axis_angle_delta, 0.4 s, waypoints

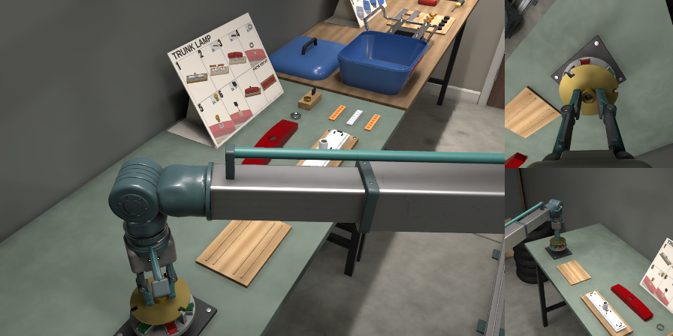R 880 210 102, 0 1 -100, 80 61 0, 25. Base. Camera 607 626 721, 20 -78 -60, -97 -25 0

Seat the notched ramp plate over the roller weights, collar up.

position: 0.0 0.0 -1.6; gripper: 1.2
base: 0.0 0.0 0.0
